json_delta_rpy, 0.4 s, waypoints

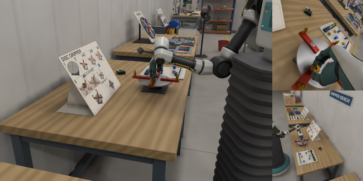R 470 -319 910, 1 1 -100, -1 -100 -1, 19, tips 15 29 124, 23 63 125, 6 62 125, -10 42 56, -22 41 51. Base. Camera 680 933 1327, -8 -93 -36, -100 9 1

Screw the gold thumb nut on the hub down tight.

{"arm": {"position": {"x": 0.5, "y": -0.1, "z": 1.0}, "rotation": {"roll": -0.4, "pitch": 0.5, "yaw": -18.7}, "grip": 0.04, "thumb": {"thumb_x": 1.8, "thumb_y": 14.7, "thumb_z": -4.2}, "index": {"index_x": -1.2, "index_y": -7.4, "index_z": -2.3}, "middle": {"middle_x": -0.4, "middle_y": -7.0, "middle_z": -2.6}, "ring": {"ring_x": -0.1, "ring_y": 0.2, "ring_z": -0.2}, "little": {"little_x": 0.8, "little_y": -0.8, "little_z": 0.6}}, "base": {"forward": 0.0, "left": -0.2, "turn_left": 0.0}}
